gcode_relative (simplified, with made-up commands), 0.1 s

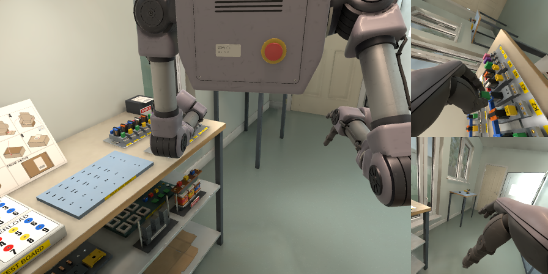R 316 -239 211, 45 38 -81, 89 -17 42, 96, tips 15 -12 123, 26 105 124, 5 106 125, -16 106 122, -40 102 103. L 490 373 116, 16 55 -82, -99 6 -15, 6, tips 16 -28 124, 21 -55 124, 5 -43 113, -11 -40 66, -27 -37 59. Base. Camera -698 -71 655, 87 23 -44, 24 -97 -3

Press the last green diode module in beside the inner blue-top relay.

T2 G91 G1 X5.6 Y-3.8 Z-4.0 A0.4 B0.9 C0.0 S0.0
